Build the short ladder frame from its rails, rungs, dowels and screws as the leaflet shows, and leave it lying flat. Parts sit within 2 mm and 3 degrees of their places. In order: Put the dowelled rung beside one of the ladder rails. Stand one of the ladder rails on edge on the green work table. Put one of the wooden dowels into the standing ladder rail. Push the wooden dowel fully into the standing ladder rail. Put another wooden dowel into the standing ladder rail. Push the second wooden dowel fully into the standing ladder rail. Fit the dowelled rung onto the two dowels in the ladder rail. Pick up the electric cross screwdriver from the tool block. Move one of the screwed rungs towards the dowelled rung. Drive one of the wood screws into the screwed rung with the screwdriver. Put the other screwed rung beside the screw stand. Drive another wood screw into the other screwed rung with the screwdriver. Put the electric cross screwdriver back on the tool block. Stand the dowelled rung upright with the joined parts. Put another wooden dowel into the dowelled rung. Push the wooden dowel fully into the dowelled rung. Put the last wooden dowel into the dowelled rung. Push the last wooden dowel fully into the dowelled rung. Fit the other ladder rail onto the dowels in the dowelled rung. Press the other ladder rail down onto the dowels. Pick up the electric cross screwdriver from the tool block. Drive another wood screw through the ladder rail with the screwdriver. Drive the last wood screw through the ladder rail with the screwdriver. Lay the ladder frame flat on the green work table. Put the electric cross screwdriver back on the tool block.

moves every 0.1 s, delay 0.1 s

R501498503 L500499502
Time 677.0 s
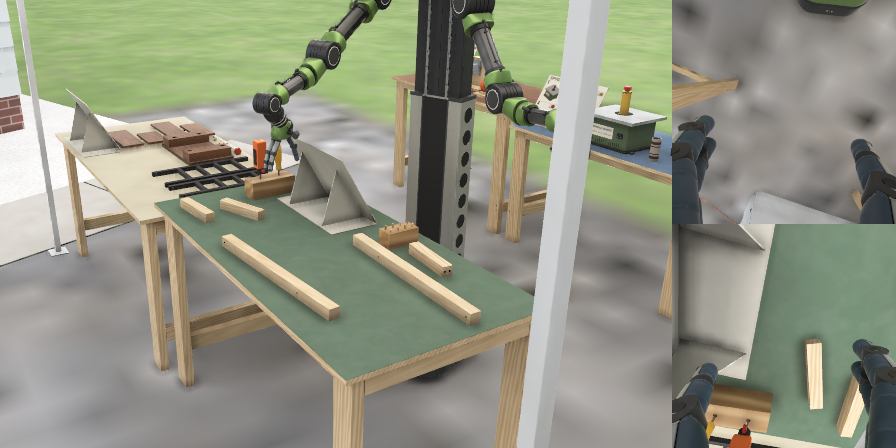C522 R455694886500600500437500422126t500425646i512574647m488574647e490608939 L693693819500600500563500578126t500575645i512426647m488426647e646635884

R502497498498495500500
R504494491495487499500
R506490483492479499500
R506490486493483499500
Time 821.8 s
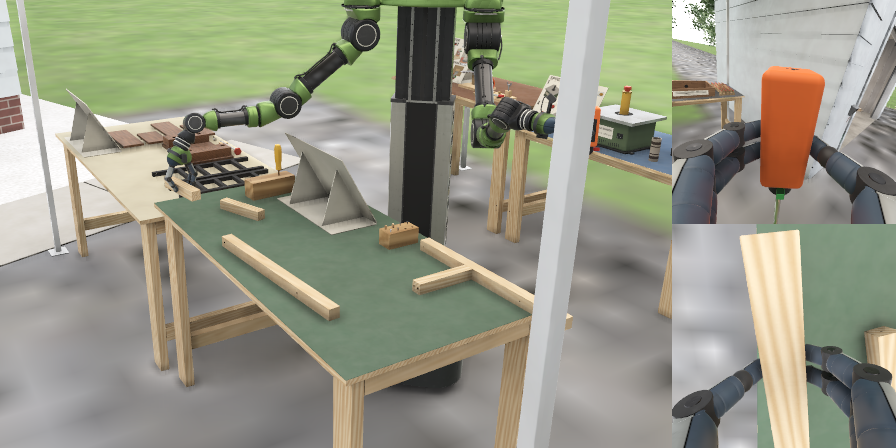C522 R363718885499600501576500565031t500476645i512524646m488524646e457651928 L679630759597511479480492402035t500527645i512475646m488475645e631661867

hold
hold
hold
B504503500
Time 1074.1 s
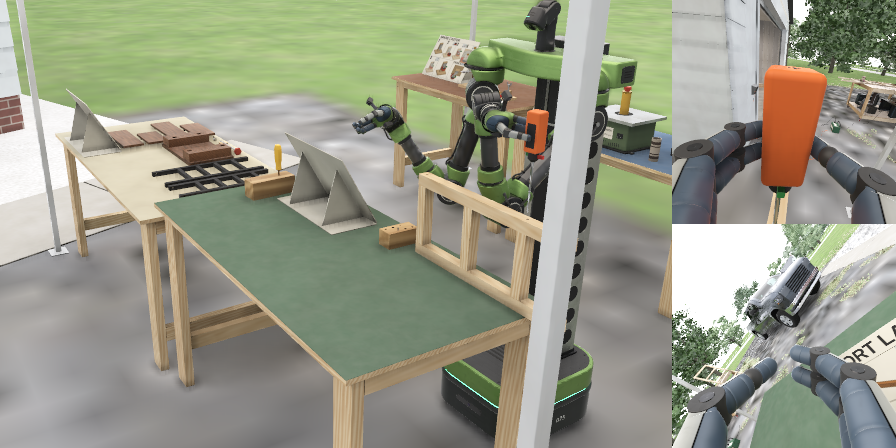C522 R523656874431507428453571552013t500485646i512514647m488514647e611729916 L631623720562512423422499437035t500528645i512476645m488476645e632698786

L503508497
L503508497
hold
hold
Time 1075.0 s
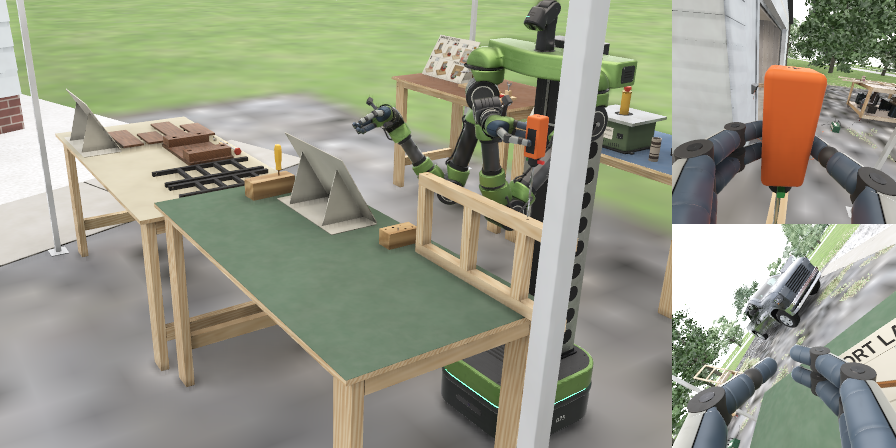C522 R523656874431507428453571552013t500485646i512514647m488514647e610729916 L631626719562512423422499437035t500528645i512476645m488476645e634701787

L502505501
L502505501
L501504501
L501504501
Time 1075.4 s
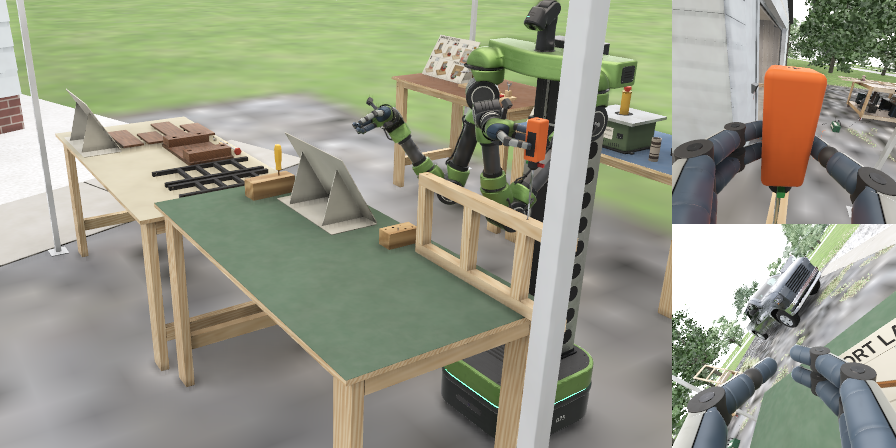C522 R523656874431507428453571552013t500485646i512514647m488514647e610729916 L631628720562512423422499437035t500528645i512476645m488476645e635703788

hold
L501501500
hold
hold
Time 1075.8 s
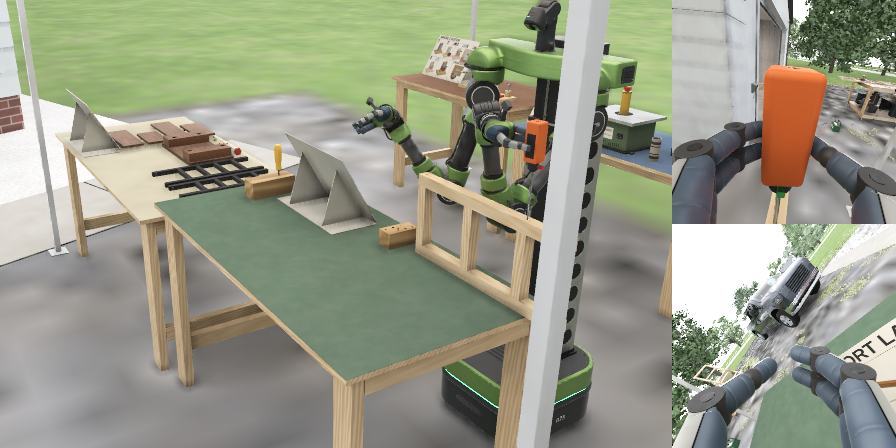C522 R523656874431507428453571552013t500485646i512514647m488514647e610729916 L631629719562512423422499437035t500528645i512476645m488476645e636704788

L502504500
L502508500
L502511500500500501500
L502511500
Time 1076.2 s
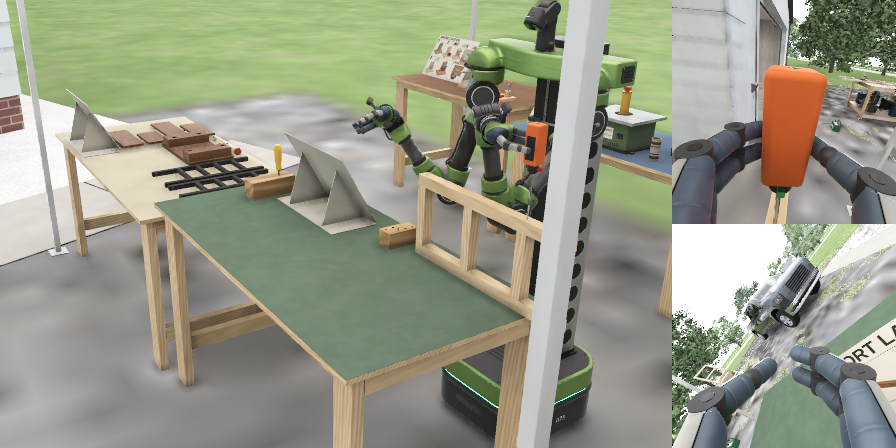C522 R523656874431507428453571552013t500485646i512514647m488514647e610729916 L631632719562512423422499437035t500528645i512476645m488476645e638705789

L502512501
L502512501
L502510501t500463483i500528489m500528489
L502507500
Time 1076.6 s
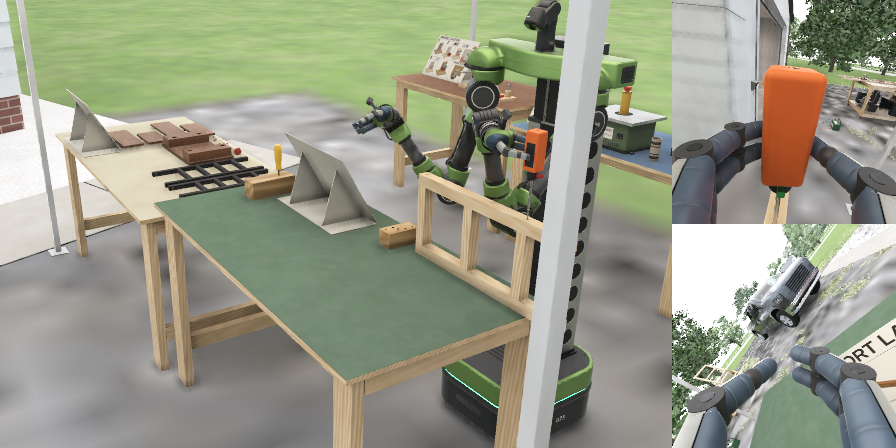C522 R523656874431507428453571552013t500485646i512514647m488514647e610729916 L632636719562513423422499437035t500528645i512476645m488476645e640708790

L501505500
L501504500
L501505500
L501507500
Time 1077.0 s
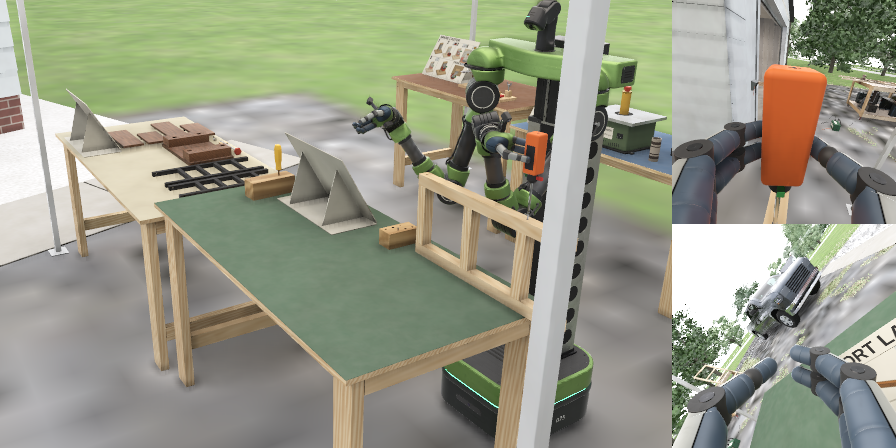C522 R523656875431506428453571552013t500485646i512514647m488514647e611729916 L632637720562512422422498437035t500528645i512475646m488475645e641709791

L501509499
L501511499
Lt500462481m500527490
L500511497
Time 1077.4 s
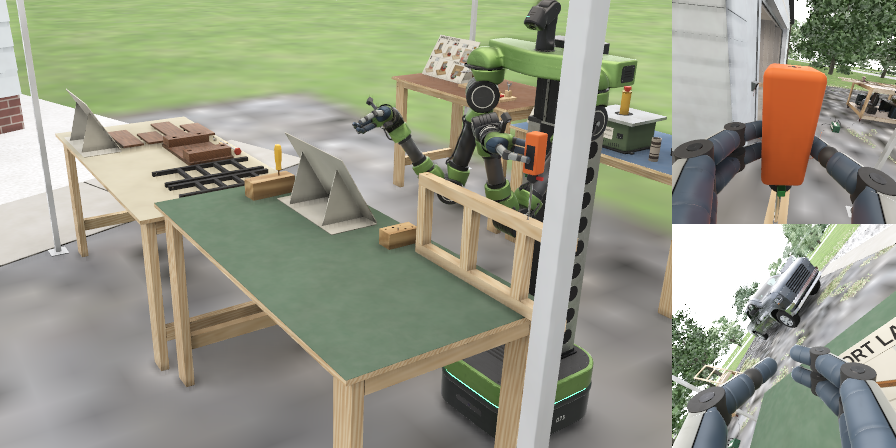C522 R523656875431506428453571552013t500485646i512514647m488514647e611729916 L632638720562511423422498437035t500528645i512475645m488475645e642710792

L500511496
hold
hold
L501511497
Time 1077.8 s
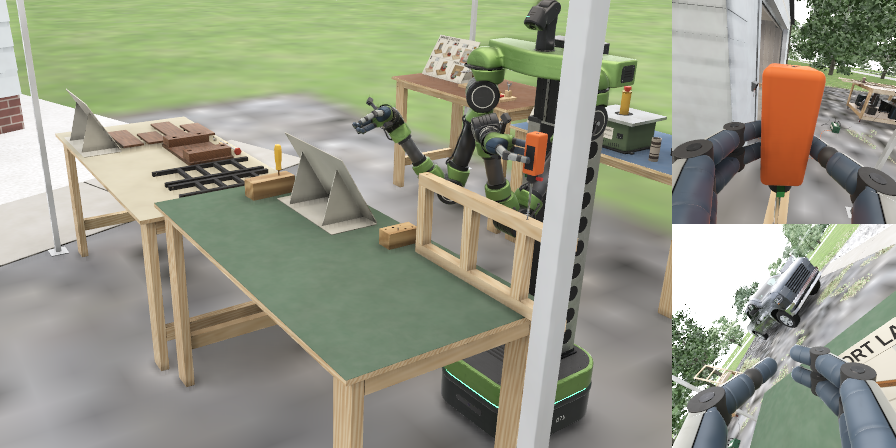C522 R523656875431506428453571552013t500485646i512514647m488514647e611729916 L632638720562511423422497437035t500527645i512475646m488475645e643710792

hold
L500511497
L500511497
L500511497
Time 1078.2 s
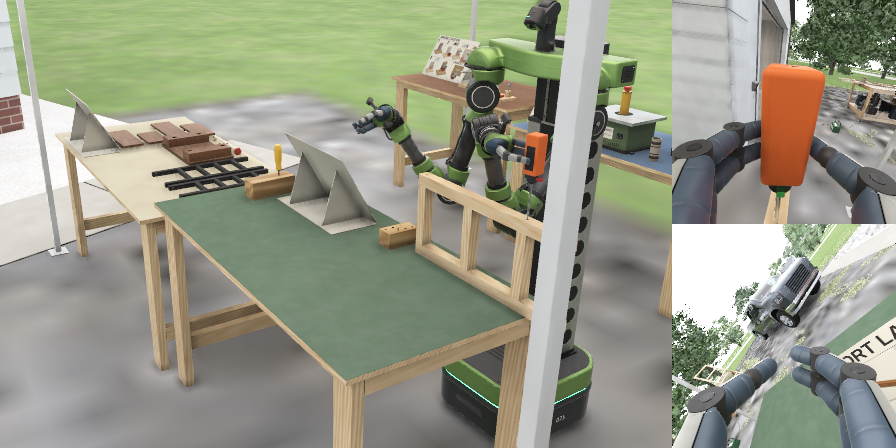C522 R523656875431506428453571552013t500485646i512514647m488514647e610729916 L632638720562511423422497437035t500527645i512475646m488475645e643711792

hold
L501511497
hold
L501511497
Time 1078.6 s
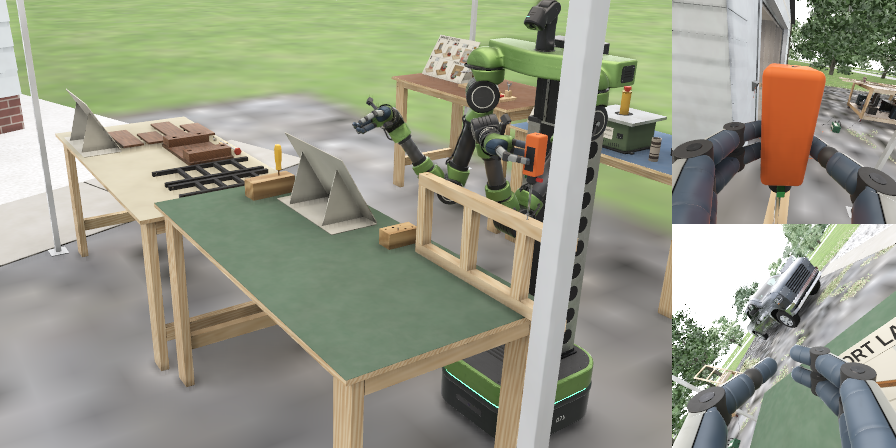C522 R523656875431506428453571552013t500485646i512514647m488514647e610729916 L632639720563511423422497437035t500527645i512475646m488475645e643711792

L500511497
L500511497
L500511497
hold
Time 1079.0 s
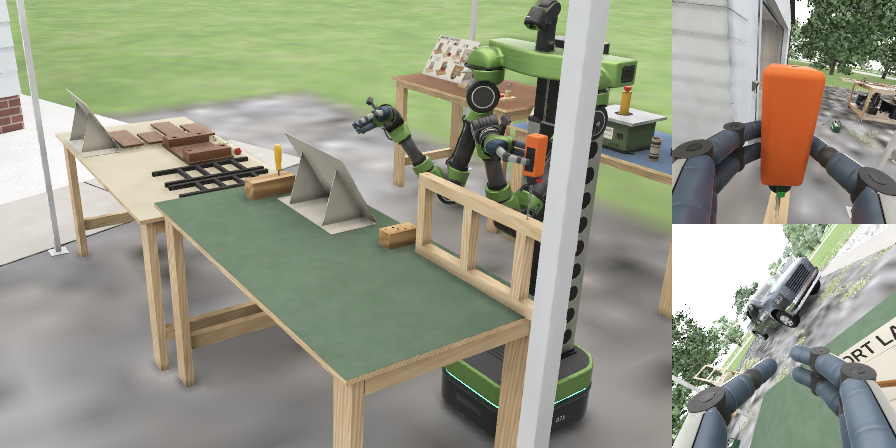C522 R523656875431506428453571552013t500485646i512514647m488514647e610729916 L632639720563511423423497437035t500527645i512475646m488475645e643711792

L500511497
hold
L500511497
hold
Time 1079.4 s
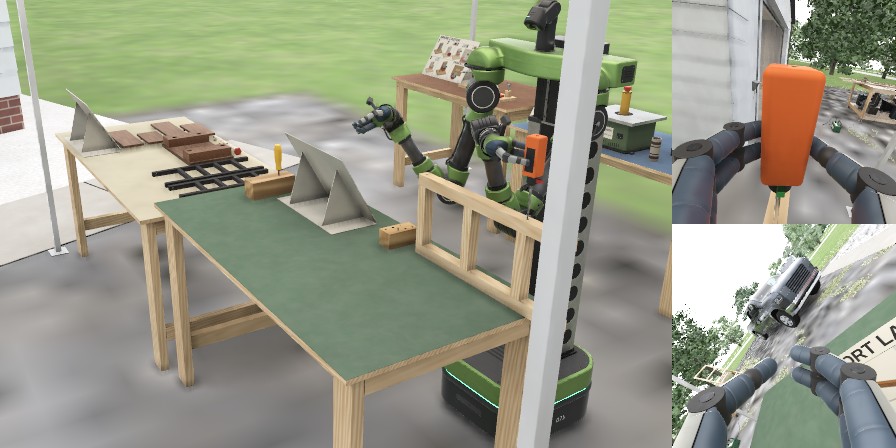C522 R523656875431506428453571552013t500485646i512514647m488514647e610729916 L632639720563511423423497437035t500527645i512475646m488475645e643711792

L501511497
hold
hold
hold
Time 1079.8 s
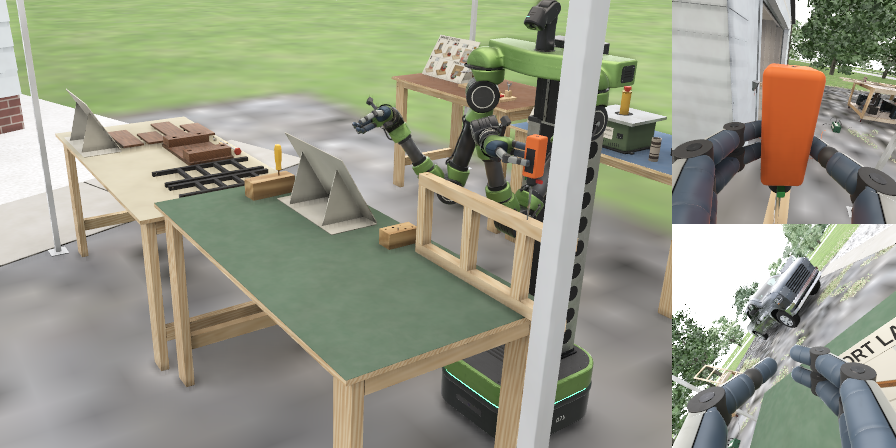C522 R523656875431506428453571552013t500485646i512514647m488514647e610729916 L632640720563511423423497437035t500527645i512475646m488475645e644711792

hold
hold
hold
hold
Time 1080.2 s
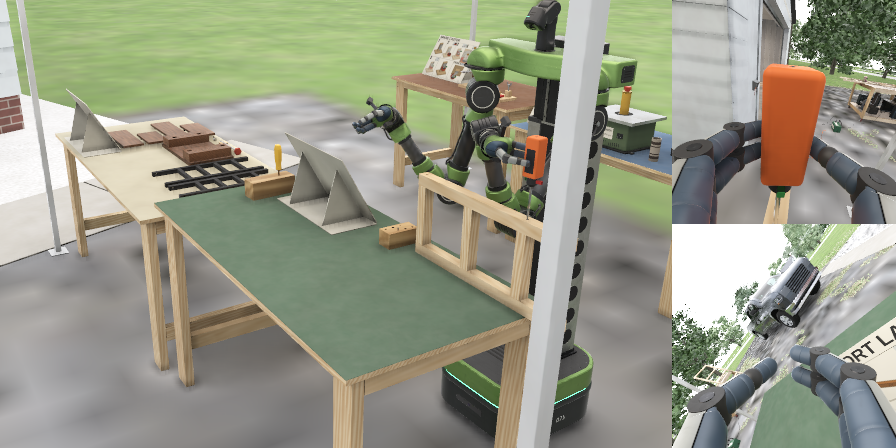C522 R523656875431506428453571552013t500485646i512514647m488514647e610729916 L632640720563512423423498437035t500527645i512475646m488475645e644711792

hold
hold
hold
L500509498
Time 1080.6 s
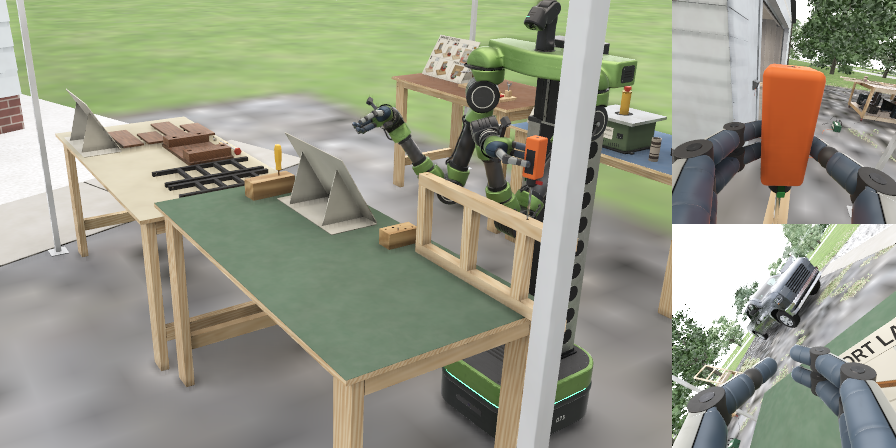C522 R523656875431506428453571552013t500485646i512514647m488514647e610729916 L632640720563512423423498437035t500527645i512475646m488475645e644712792

hold
L500510498
L500511498
hold
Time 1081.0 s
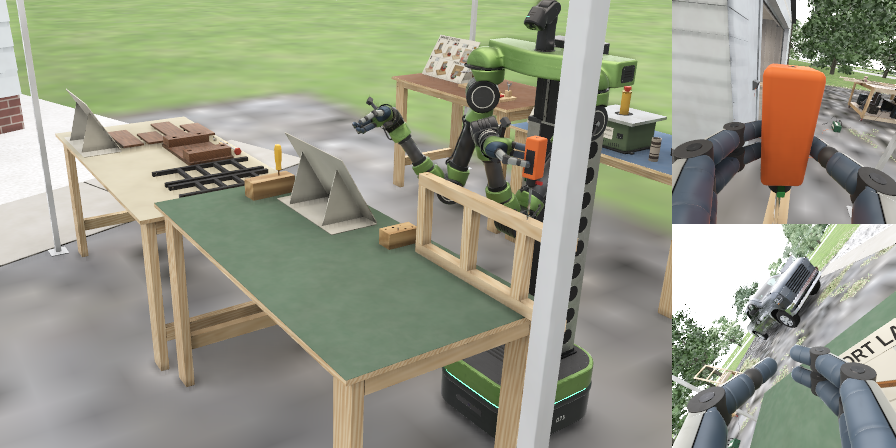C522 R523656875431506428453571552013t500485646i512514647m488514647e610729916 L632641720563511423423498436035t500527645i512475646m488475645e644712792

hold
L501511497
hold
hold
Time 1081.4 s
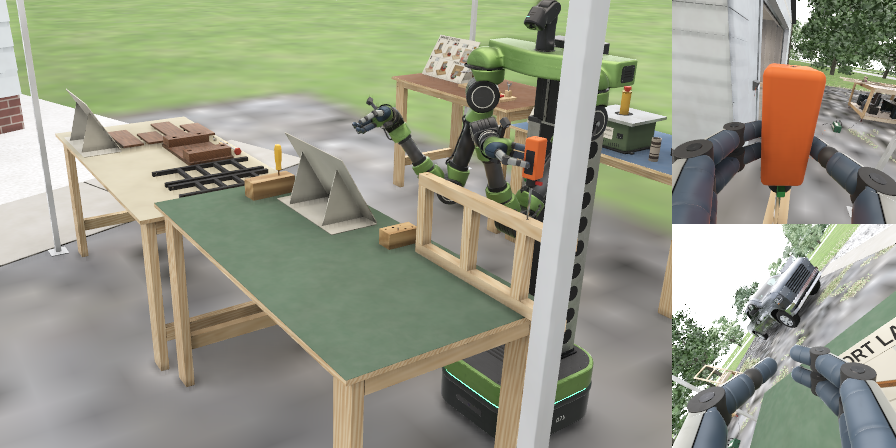C522 R523656875431506428453571552013t500485646i512514647m488514647e610729916 L632641720563511423423498436035t500527645i512475646m488475645e644712793

hold
hold
L500510498
L500510498
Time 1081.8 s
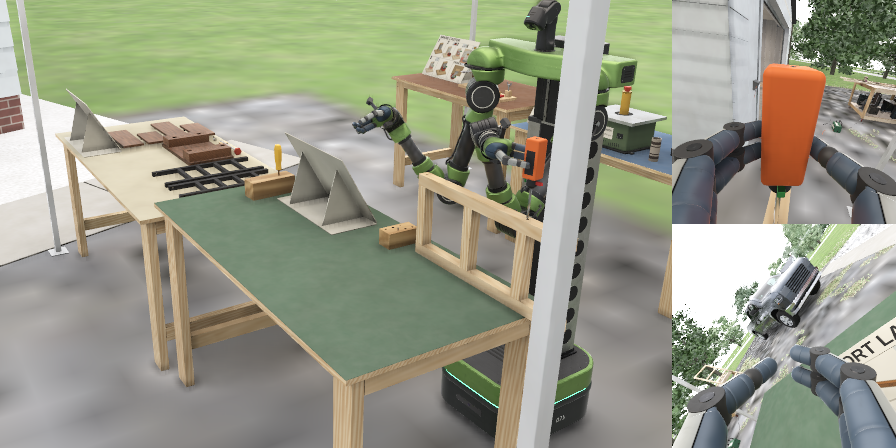C522 R523656875431506428453571552013t500485646i512514647m488514647e610729916 L632641720563511423423498436035t500527645i512475646m488475645e644712793

hold
L501510497
L501510497
hold
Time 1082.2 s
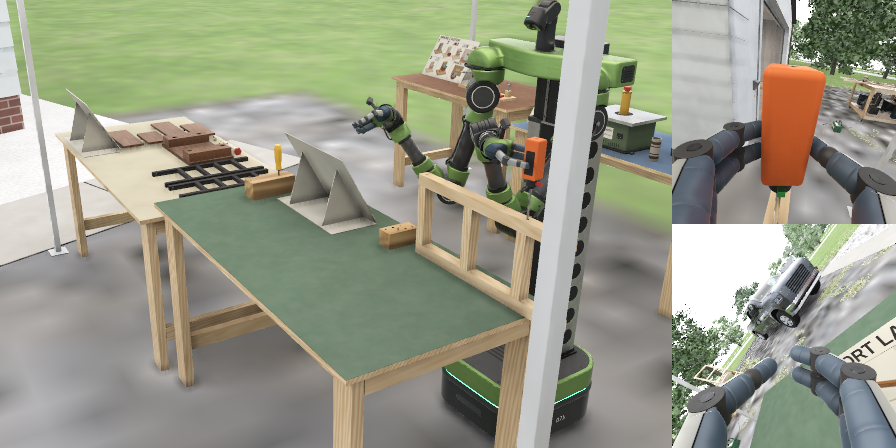C522 R523656875431506428453571552013t500485646i512514647m488514647e610729916 L632642720563511423423498436035t500527645i512475646m488475645e645712793

L500510497
hold
L500510498
hold
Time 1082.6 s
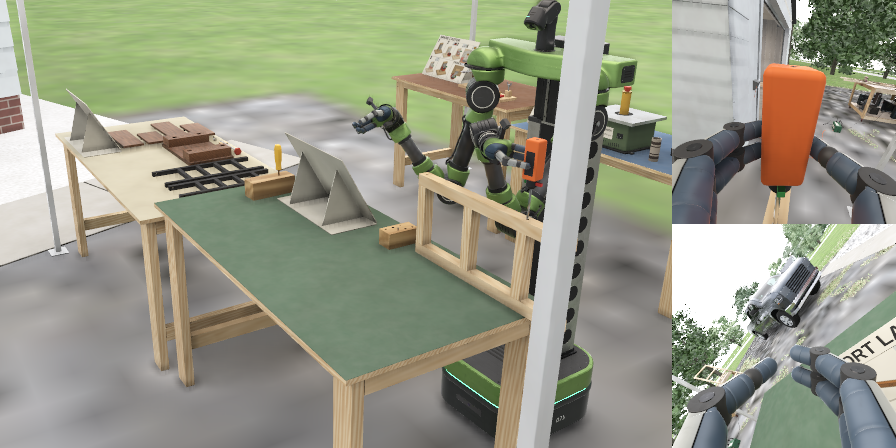C522 R523656875431506428453571552013t500485646i512514647m488514647e610729916 L632642720563511423423498436035t500527645i512475646m488475645e645712793

L501510498
L501510497
hold
L500510497
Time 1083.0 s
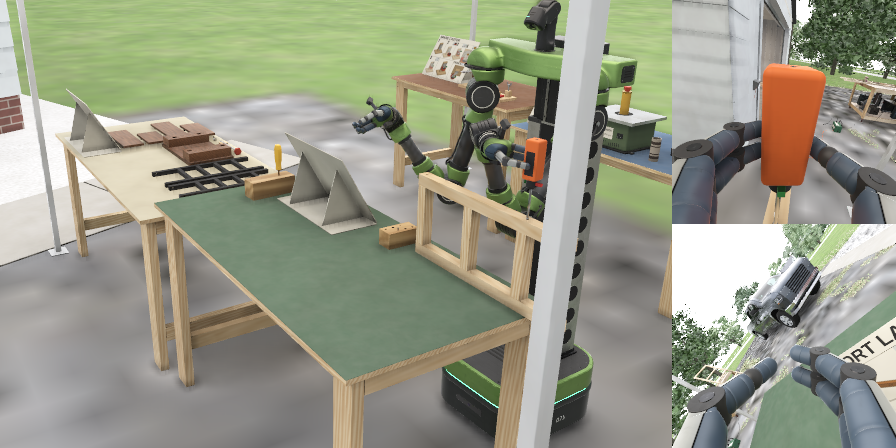C522 R523656875431506428453571552013t500485646i512514647m488514647e610729916 L632642720563511423423497436035t500527645i512475646m488475645e645713793

hold
hold
hold
L501510497
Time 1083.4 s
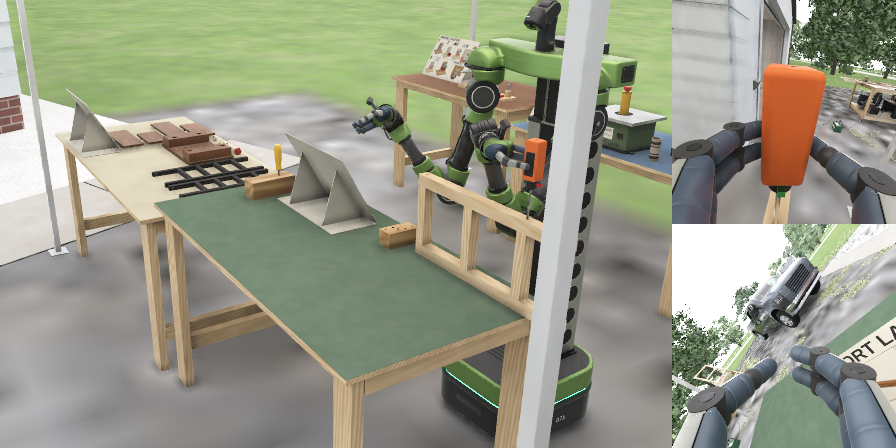C522 R523656875431506428453571552013t500485646i512514647m488514647e610729916 L632642720563511423423498436035t500527645i512475645m488475645e645713793

hold
L501510498
L500510498
hold
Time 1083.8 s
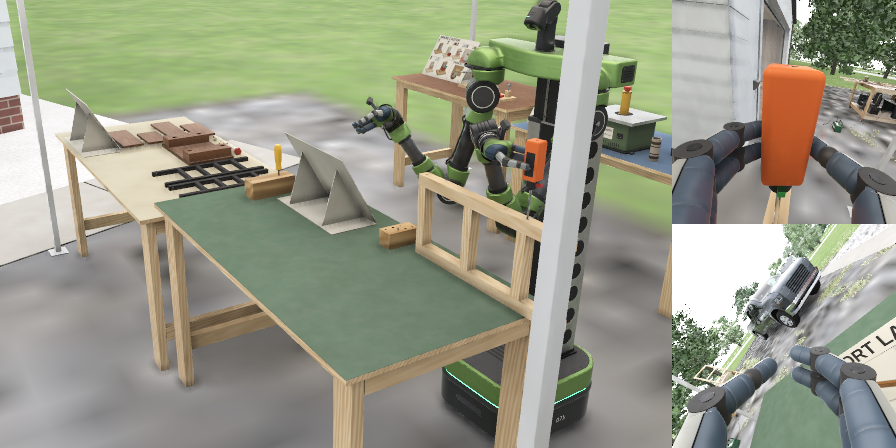C522 R523656875431506428453571552013t500485646i512514647m488514647e610729916 L632642720563511423423497436035t500527645i512475646m488475645e645713793

L500510497
hold
hold
hold
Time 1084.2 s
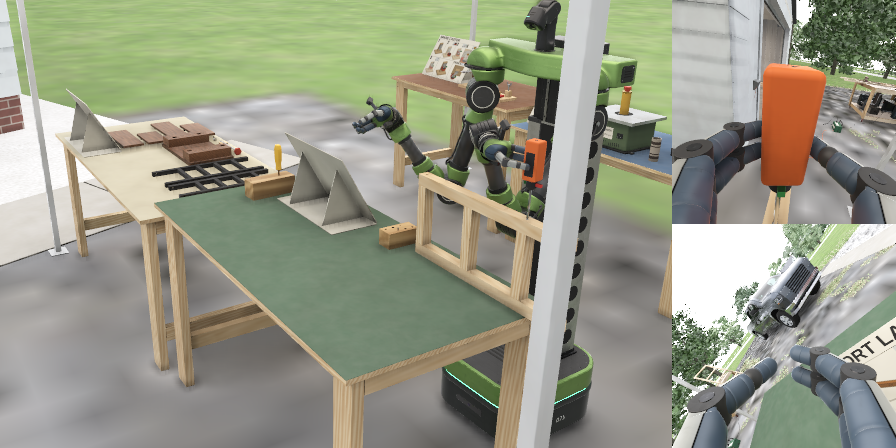C522 R523656875431506428453571552013t500485646i512514647m488514647e610729916 L632642720563511423423497436035t500527645i512475645m488475645e645713793

hold
hold
hold
hold
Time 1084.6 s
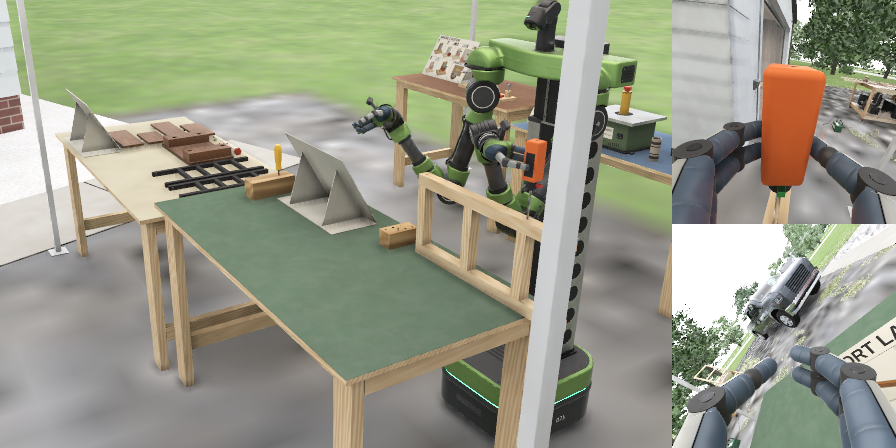C522 R523656875431506428453571552013t500485646i512514647m488514647e610729916 L632643720563511423423498436035t500527645i512475645m488475645e645713793

L501510498
hold
L501510497
L500511497
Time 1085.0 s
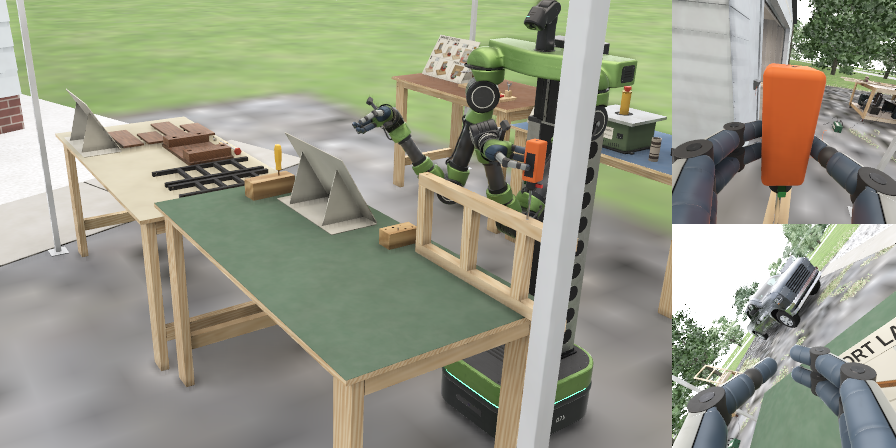C522 R523656875431506428453571552013t500485646i512514647m488514647e610729916 L632643720563511424423497436035t500527645i512475645m488475645e645713793

hold
hold
hold
hold
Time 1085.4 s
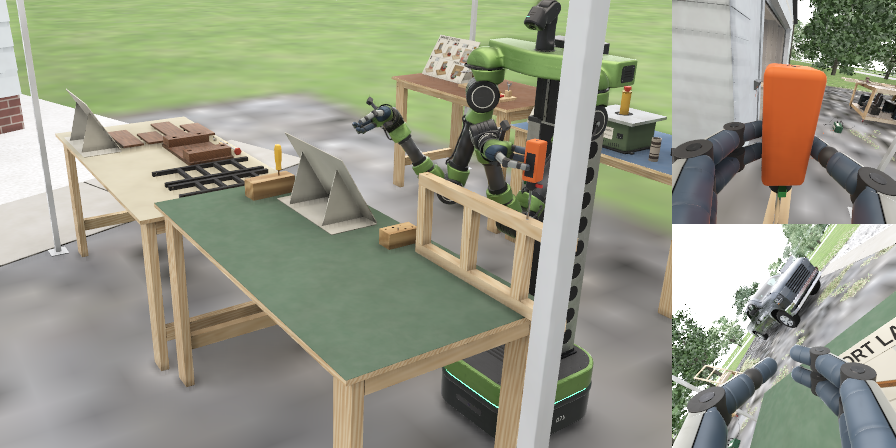C522 R523656875431506428453571552013t500485646i512514647m488514647e610729916 L632643720564511424424497436035t500528645i512475645m488475645e646713793

hold
hold
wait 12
L500506497
L500502497
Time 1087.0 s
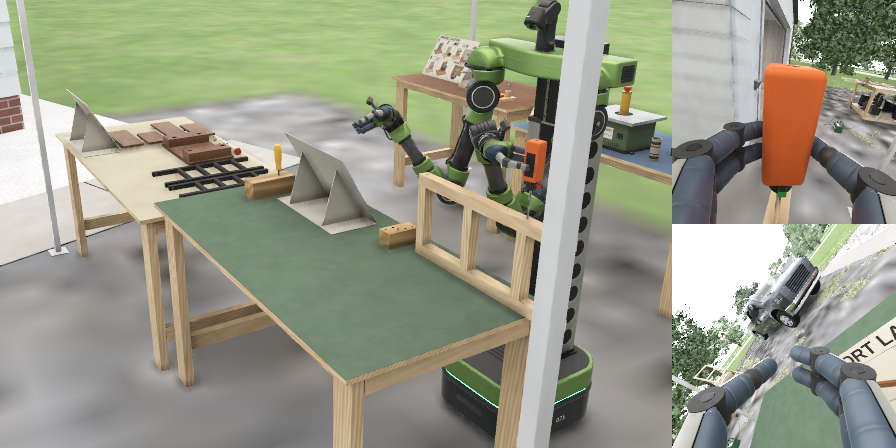C522 R523656875431506428453571552013t500485646i512514647m488514647e610729916 L632643720564511424424497436035t500528645i512475645m488476645e645713793

L500498497
L500493498
L501484500
L502474501
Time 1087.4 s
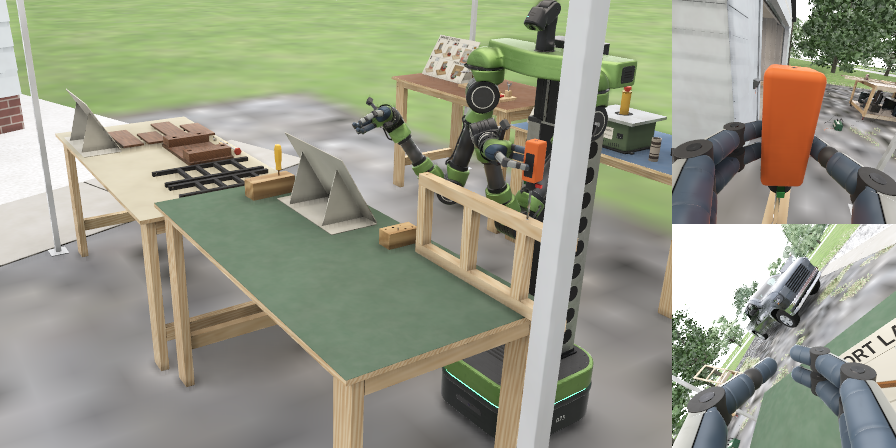C522 R522656874431507428453571552013t500485646i512514647m488514647e610729916 L631642719563513423423499437035t500527645i512475646m488474646e643711792

L502468502t500464483m500529489
L502467501500501500500
L501477500
L501488500
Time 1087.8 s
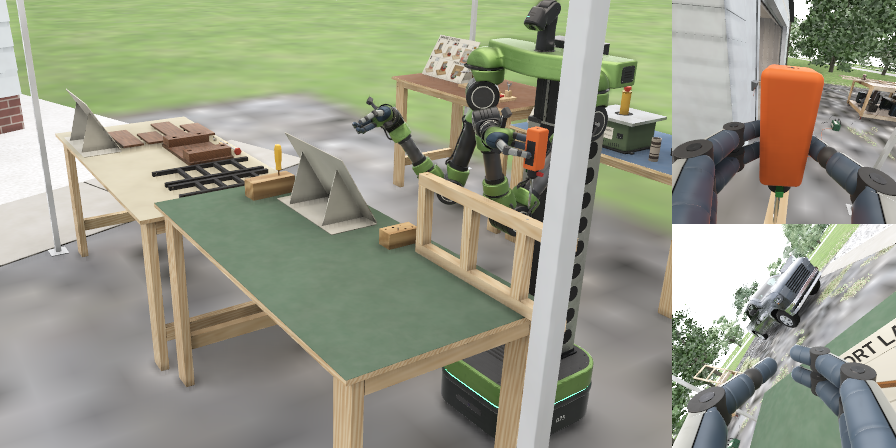C522 R523656874431506428453571552013t500485646i512514647m488514647e610729916 L632631719562513422422499438035t500527644i512474646m488474646e637704788

hold
hold
L502499501
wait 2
L492501509500503501500
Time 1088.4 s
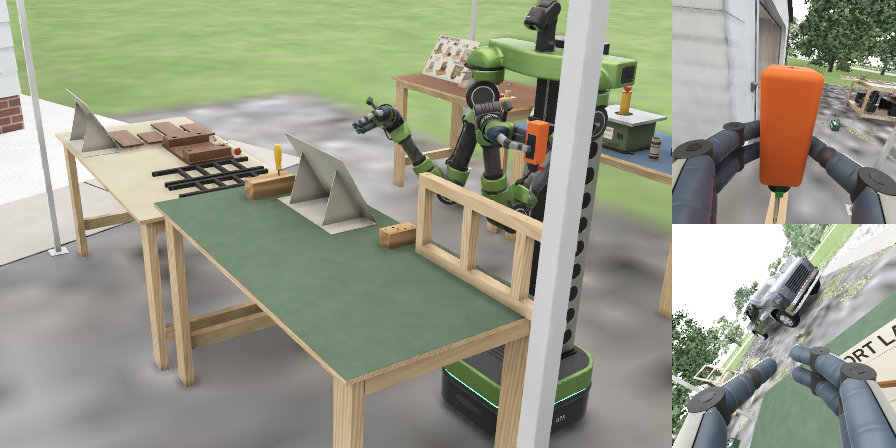C522 R523656874431506428453571552013t500485646i512514647m488514647e610729916 L632630719562513422422499438035t500527644i512474646m488474646e636704788

L481503519500507501500
L468506532499512502500
L461507541499516503500
L457508547498518503500
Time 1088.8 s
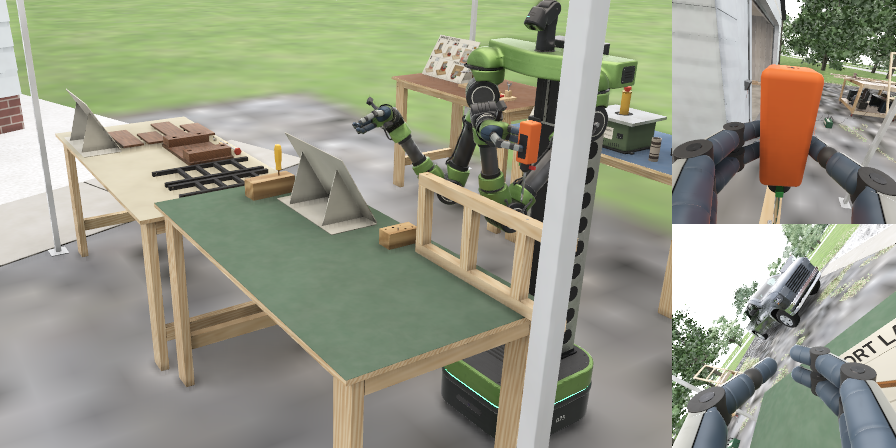C522 R523656874431507428453571552013t500485646i512514647m488514647e610729916 L624631726554513417416498445035t500526644i512474646m488474646e635706796

L456508550498518503500
L457509551498517503500
L458509551498516504500
L459509552498516504500
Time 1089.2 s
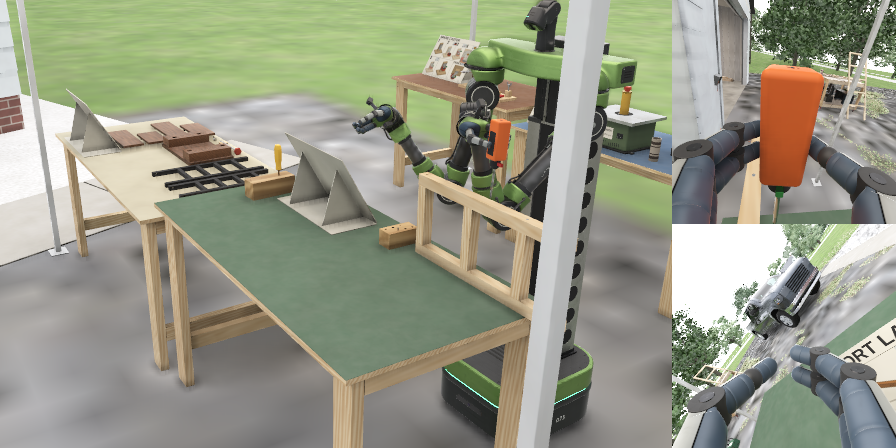C522 R523656874431507428453571552013t500485646i512514647m488514647e610729916 L607634743535513407407493464035t500526644i512474646m488474646e634709809

L460509553497516504500
L462510554497516503500
L463511554497516503500
L464512555497515503500
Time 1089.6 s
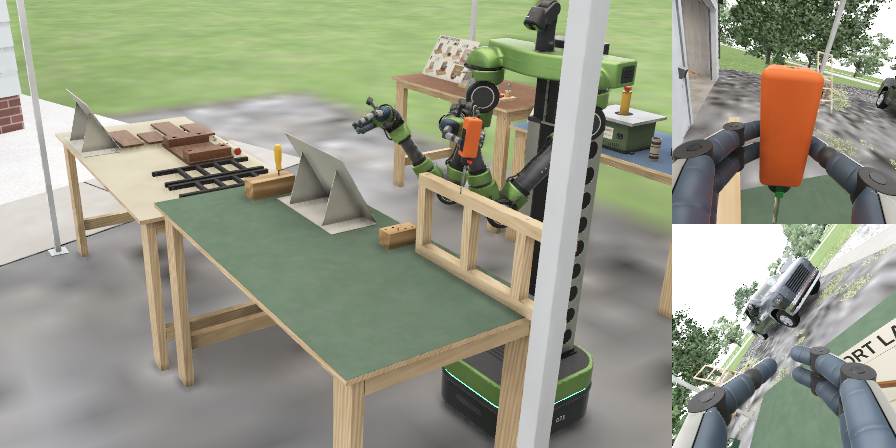C522 R523656875431507428453571552013t500485646i512514647m488514647e610729916 L592638761516511402402488483035t500526644i512474646m488474646e637712821

L465513555497515503500
L467515556497515503500
L468516556496516503500t500465484i500530488m500530488
L470519555496516502500
